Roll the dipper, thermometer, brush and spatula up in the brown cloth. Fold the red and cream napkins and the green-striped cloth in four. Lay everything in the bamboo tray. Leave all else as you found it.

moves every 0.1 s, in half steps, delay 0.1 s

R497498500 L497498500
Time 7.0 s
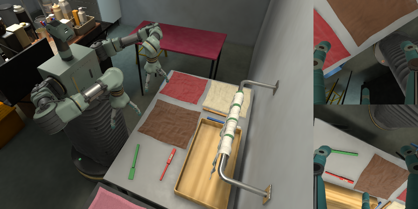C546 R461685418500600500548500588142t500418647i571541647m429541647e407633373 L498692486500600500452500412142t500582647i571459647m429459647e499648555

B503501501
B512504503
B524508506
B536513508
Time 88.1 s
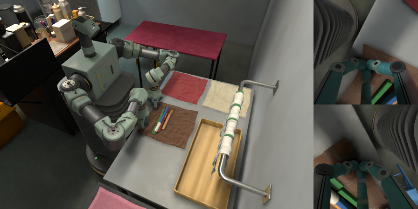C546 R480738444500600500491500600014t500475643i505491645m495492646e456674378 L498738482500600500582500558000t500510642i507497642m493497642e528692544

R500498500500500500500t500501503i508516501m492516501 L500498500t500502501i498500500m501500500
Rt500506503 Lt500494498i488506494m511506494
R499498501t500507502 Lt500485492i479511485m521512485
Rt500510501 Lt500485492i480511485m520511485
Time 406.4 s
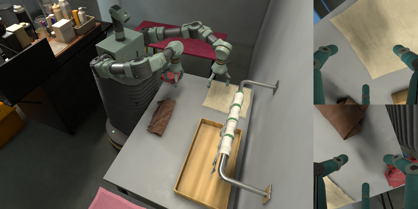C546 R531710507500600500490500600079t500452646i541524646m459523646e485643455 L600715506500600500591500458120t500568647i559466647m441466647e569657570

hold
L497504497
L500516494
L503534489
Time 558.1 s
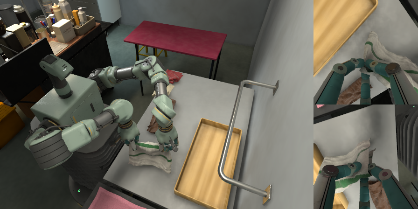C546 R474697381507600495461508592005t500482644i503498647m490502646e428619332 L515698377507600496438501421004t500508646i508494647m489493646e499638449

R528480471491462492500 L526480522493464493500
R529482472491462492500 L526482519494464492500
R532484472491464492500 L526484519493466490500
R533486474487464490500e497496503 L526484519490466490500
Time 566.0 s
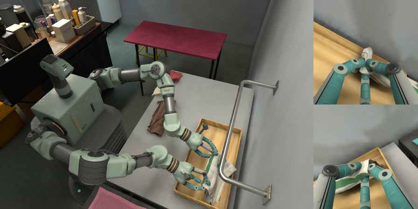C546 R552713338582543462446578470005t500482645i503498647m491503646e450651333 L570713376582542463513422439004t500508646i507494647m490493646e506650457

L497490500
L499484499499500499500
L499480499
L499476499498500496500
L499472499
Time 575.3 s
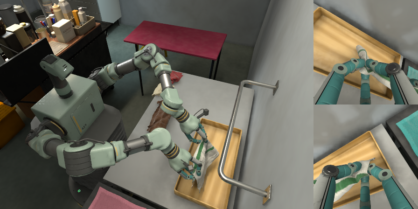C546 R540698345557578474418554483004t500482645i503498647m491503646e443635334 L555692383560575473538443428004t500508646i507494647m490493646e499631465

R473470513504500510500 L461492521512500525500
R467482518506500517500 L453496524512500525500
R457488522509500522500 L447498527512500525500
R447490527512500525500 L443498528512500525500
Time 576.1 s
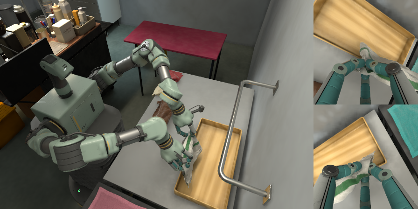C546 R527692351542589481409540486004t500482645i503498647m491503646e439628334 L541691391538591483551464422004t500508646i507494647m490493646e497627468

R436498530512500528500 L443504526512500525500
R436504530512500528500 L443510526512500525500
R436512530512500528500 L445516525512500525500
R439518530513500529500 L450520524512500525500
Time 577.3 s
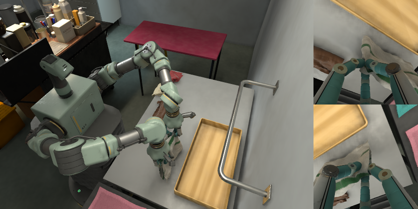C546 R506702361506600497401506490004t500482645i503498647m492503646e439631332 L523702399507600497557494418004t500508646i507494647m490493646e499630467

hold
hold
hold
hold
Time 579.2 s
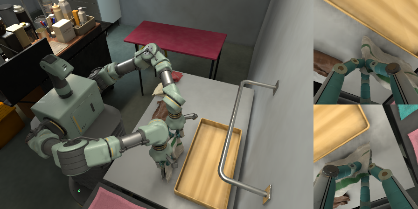C546 R509703359507600497401507490004t500482645i503498647m492503646e441632333 L527703397507600497557493418004t500508646i507494647m490493646e500632466

R546498478496500493500 L545498479
R546498478497500492500 L548498479497500492500
R546500478497500492500 L546500478
R545502479497500492500 L545502479497500492500
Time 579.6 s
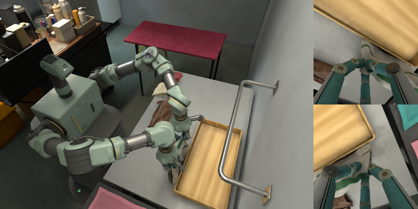C546 R517704356511599495401510490004t500482645i503498647m492503646e444635335 L534703394511599495557490419004t500508646i507494647m490493646e500634462

R545506482497500492500 L543506480497500492500
R546512483496500490500 L546510483496500490500
R545518485496500490500 L548516485496500490500
R545522485496500490500 L546522486496500490500
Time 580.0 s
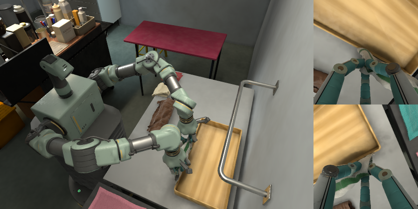C546 R525705353515599493402515490004t500482645i503498647m492503646e447638337 L542705390515599493557486419004t500508646i507494647m490493646e501637458

R543524486496500490500 L545526488496500490500
R543526486496500490500 L543526486496500490500
R542526488496500490500 L542526488494500489500
R542526488494500489500 L541526486494500489500
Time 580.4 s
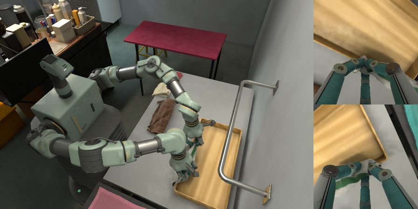C546 R532709350520598491402519490004t500482645i503498647m491503646e451643340 L550709388520598491556481419004t500508646i507494647m490493646e502642455

R541526486494500489500 L541528489493500487500
R541528486494500486500 L541528486494500486500
R538530486494500486500 L539530488494500486500
R538530486494500486500 L539528488494500486500
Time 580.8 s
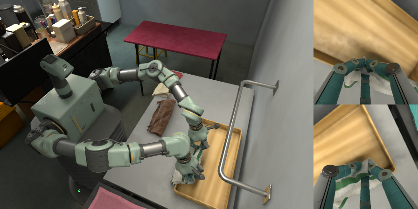C546 R540714348526596488404525489004t500482645i503498647m491503646e454648342 L557714386526596488554475420004t500508646i507494647m490493646e504647453

R538530486494500486500 L538530486494500486500
R539530485493500485500 L539528485493500485500
R538528486493500485500 L539528485493500485500
R539528485491500483500 L539528485491500483500
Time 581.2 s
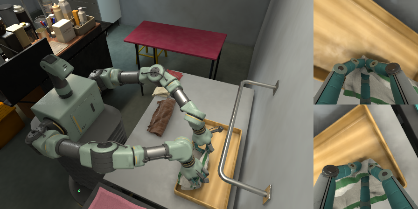C546 R547719346533593485406532488004t500482645i503498647m491503646e457654344 L564719383533593485552468421004t500508646i507494647m490493646e505652451

R539528485492500482500 L539528485492500482500
R539528485492500482500 L539528485492500482500
R538528483492500482500 L539528485492500482500
R538528483492500482500 L539526485492500482500
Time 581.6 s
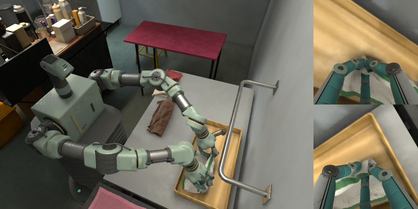C546 R554724343542589481409540487005t500482645i503498647m491503646e459659346 L571724381542589481549460422004t500508646i507494647m490493646e506657449

R538528483491500480500 L539526485491500480500
R538526483491500480500 L538526483491500480500
R534522485491500483500 L534524485491500483500
R528518488493500485500 L529520487493500485500
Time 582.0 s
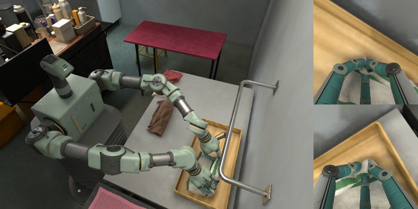C546 R561729340550583477414548485005t500482645i503498647m491503646e461666348 L578728378550583477544452424004t500508646i507494647m490493646e506663447

R521514490494500489500t500507497 L522514491494500489500
R514508491496500490500 L515508493496500490500
R507504496 L508504497
hold
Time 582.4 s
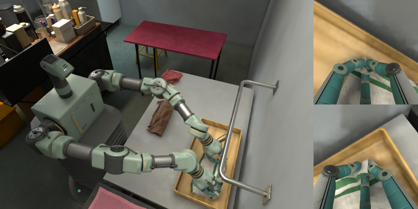C546 R565731338555579474417552483004t500482645i503498647m491503646e463671351 L583731376555579474541447426004t500508646i507494647m490493646e506667445

hold
R493498502
hold
hold
hold
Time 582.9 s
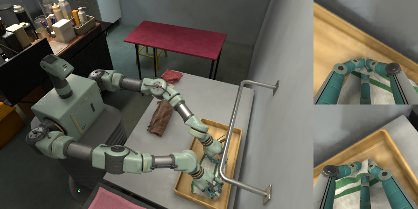C546 R566732338556579474417553483004t500482645i503498647m491503646e463672351 L583731376556579474541446426004t500508646i507494647m490493646e506668445

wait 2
R492496503 L494496503
R490496502
L494496503
hold
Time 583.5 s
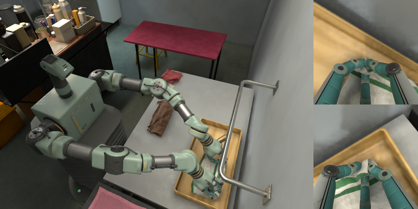C546 R566732338556579474417553483004t500482645i503498647m491503646e463672351 L583731376556579474541446426004t500508646i507494647m490493646e506668445

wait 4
Lt500491495i487509491m510507494
Lt500496498i493506495m507505497
Rt500506498i485496491m513494493 Lt500503500i502500498m500501500
R493494502t500505499i495501495m507498496 L496496502t500505500i504499499m499500501
Rt500504501i505507499m500502499 Lt500505501i505498500m499500501
R494494500i509509500m497503501 Lt500504500i504498500m499500501
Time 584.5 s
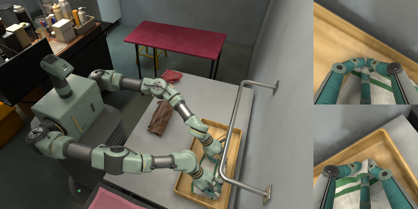C546 R565731338556579474417553483005t500483645i503498647m491504646e462671350 L583731376556579474541446426007t500511646i509495646m489493646e506668445

Rt500500502i511511500m493504501 L494494503t500504500i504497500m497499500
Ri510509500m493503500 Lt500503500i503498500
R494494503t500495500i507505500m494503500 Lt500505500i504497500m495497500
L497494503
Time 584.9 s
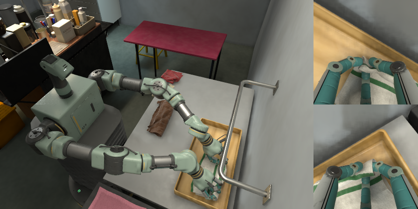C546 R566731338556579474417553483015t500484647i513508646m487508647e462671350 L583731376556579474541446426016t500516646i514492646m487493646e506668445

R493492502t500494499i504501500m496502500 L497492503t500506500i505497500m495497500
Rt500496500i503501500m497502500 Lt500504500
R493492499t500495500i505502500m495503500 L496492502t500505500i505497500m495497500
R493492499 L496492502
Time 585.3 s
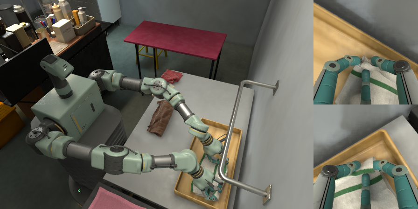C546 R565731338556579474417553483026t500478646i518511646m482510646e462671350 L583730376556579474541446426027t500522646i518489646m482490646e506667446

R493490499t500495500i505503500m495503500 L497490503t500506500i505497500m494497500
R494490500t500496500 L496490504
R494490500t500494500i505503500m495503500 L497490506t500506500i505497500m495497500
R496488499 L497488506
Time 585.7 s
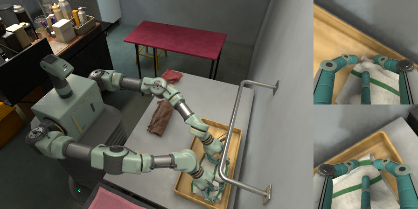C546 R565730337556579474417553483037t500473646i523513646m477513646e462670350 L583730376556579474541446426038t500527646i523486646m477487646e506667446

R493482496t500495500i504503500m495503500 L502484510t500504500i504498500m496497500
R491474489 L506476517m497498500
R488466483t500497500i503502500m497502500 L509468522t500503500i503498500m497498500
R487460482 L509460525i502499500
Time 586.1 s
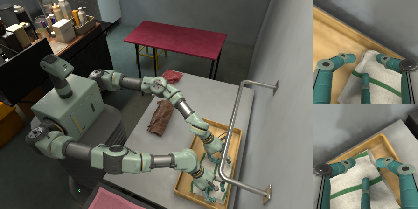C546 R565728337556579474417553483048t500468646i527516646m472516647e462669349 L584728377556579474541446426048t500532646i527484646m472484647e507666447

R487454482t500498500i502501500m498501500 L506456522t500502500i502499500m498499500
R485452483 L503454520
R484452488 L498454517
R483452492 L495452514
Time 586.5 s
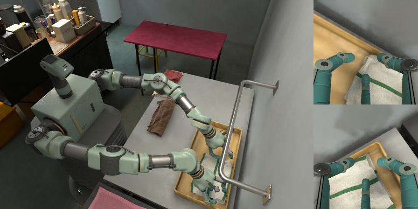C546 R564721334556579474417553483053t500466646i529517646m470517647e461665347 L586722381556579474541446426053t500534646i530483646m470483647e507662450

R483454492t500499500i501500500 L493452513t500501500i501500500
R483458495 L492458512
R486466498 L492462509
R487474502 L492472506
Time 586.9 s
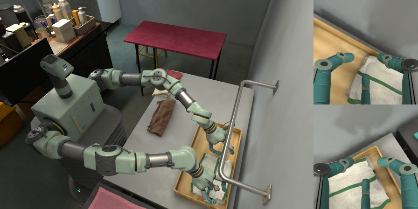C546 R562714332556579474417553483054t500465646i530518646m470517647e459660344 L586715383556579474541446426054t500535646i530483646m470482647e507658452

R490480502 L492478503
hold
hold
R494496500
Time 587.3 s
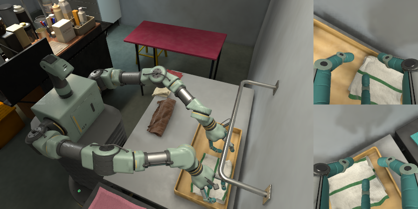C546 R561711332556579474417553483054t500464646i530518646m470517647e458657343 L585711383556579474541446426054t500535646i531483646m470482647e507655453

hold
hold
B500500504
B500500516
B500500534
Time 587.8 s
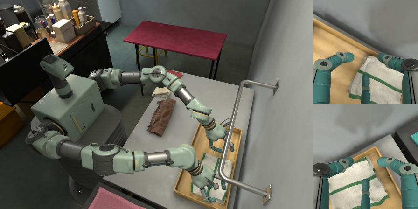C546 R562711333556579474417553483054t500464646i530518646m470517647e458657343 L585711384556579475541446426054t500535646i531483646m470482647e507655454

B499500551
B499500564
B499500571
L494496503500500500500 B499500573
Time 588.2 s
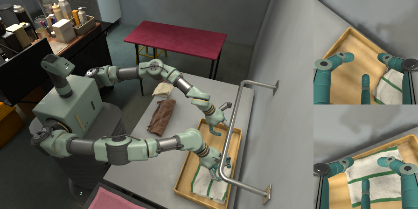C546 R574711359559579483421553471054t500464646i530518646m470517647e468657352 L590711414559579483552447433054t500536646i531483646m470482647e503655468

B499501569
B499501560
L496496499 B500500546
B500500528
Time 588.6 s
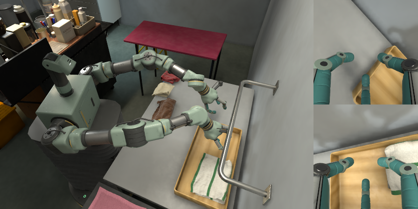C546 R584711395561579494427553457054t500464646i530518646m470517647e482657369 L590711451561579494563447444054t500536646i531483646m470482647e494655490

hold
hold
hold
hold
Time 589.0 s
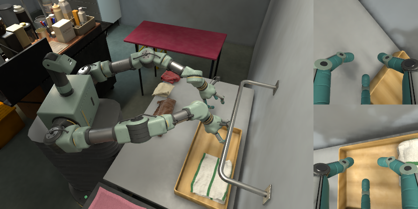C546 R586711401561579496429553454054t500464646i530518646m470517647e485657374 L589711457561579496565447446054t500536646i531483646m470482647e491655494

hold
R489494497500502500500 L493494513497500500500
R480492492500502503500 L489490523494502500500m499500500
R467488485502504504500 L486484541492502500500
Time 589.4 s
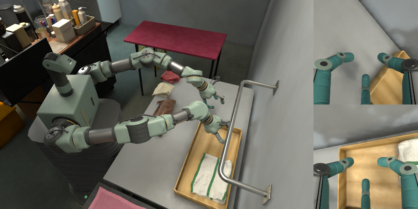C546 R585711401561579496428553455054t500464646i530518646m470517647e485657374 L589711458561579496565446446054t500536646i531483646m470482647e491655495

R457484484502506507500 L480480559487502502500t500501500i501499500m499499500
R444480480500510508500 L477476577483502500500
R436476478500510511500t500499500i501501500m499501500 L473474593479504502500m499499500
R430474475500512511500 L467474601476504502500t500501500
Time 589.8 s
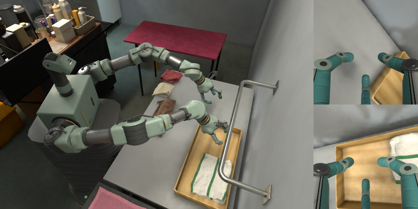C546 R579709398558581494425551457054t500464646i530518646m470517647e483652369 L586708467561579489565443449056t500536646i531482646m469482647e489653505

R429474474500512511500 L465474604476504502500
R429474474500512511500 L462476601476504502500
R427476475502512513500i501500500m499500500 L460478600476504502500t500501500i501499500m499500500
R427476475502512513500 L457482597477504503500
